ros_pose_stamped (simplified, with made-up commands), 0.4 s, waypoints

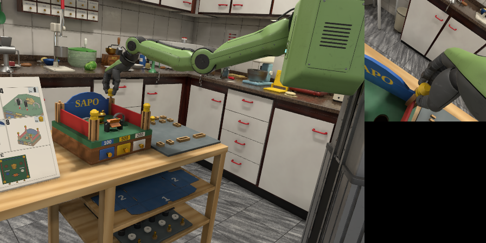R 758 -254 979, 0 15 -99, 91 -41 -6, 18, tips 14 29 124, 24 61 125, 6 62 125, -10 43 56. Base. Camera 206 815 1225, 21 -94 -28, -96 -25 12
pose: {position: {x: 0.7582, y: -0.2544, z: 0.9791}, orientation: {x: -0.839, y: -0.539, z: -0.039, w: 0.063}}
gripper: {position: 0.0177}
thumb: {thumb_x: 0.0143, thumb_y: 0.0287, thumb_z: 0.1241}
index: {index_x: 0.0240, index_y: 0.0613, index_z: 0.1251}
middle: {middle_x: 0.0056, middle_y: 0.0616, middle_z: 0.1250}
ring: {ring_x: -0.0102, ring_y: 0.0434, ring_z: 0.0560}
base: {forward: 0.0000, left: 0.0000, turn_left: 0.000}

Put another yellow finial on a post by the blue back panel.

pose: {position: {x: 0.7582, y: -0.2544, z: 0.9731}, orientation: {x: -0.839, y: -0.539, z: -0.039, w: 0.063}}
gripper: {position: 0.0024}
thumb: {thumb_x: 0.0160, thumb_y: 0.0394, thumb_z: 0.1217}
index: {index_x: 0.0228, index_y: 0.0549, index_z: 0.1232}
middle: {middle_x: 0.0062, middle_y: 0.0569, middle_z: 0.1226}
ring: {ring_x: -0.0102, ring_y: 0.0434, ring_z: 0.0561}
base: {forward: -0.0001, left: 0.0000, turn_left: -0.001}
